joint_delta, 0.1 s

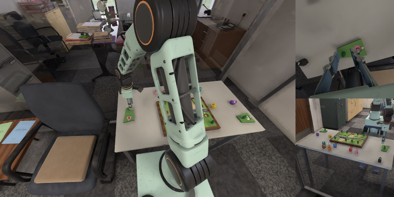R joints -18 29 9 112 -7 39 123, 439 192 823, 0 0 -100, -100 3 0, 38. Torso joints 281. Base. Camera -4 126 1412, 63 -8 -77, -12 -99 0

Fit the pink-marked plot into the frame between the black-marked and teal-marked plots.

R508506494489499501493500 B500500500
